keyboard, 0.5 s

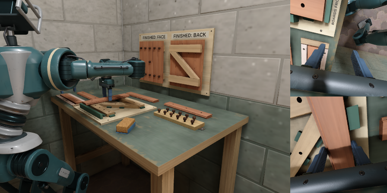R -237 315 1158, 0 100 0, -64 0 76, 55. L -442 246 1079, 0 100 1, -76 0 -65, 61. Base. Camera 361, 0 26 97, 100 1 0

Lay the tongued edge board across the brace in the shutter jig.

R> a6 f1 s1 x9
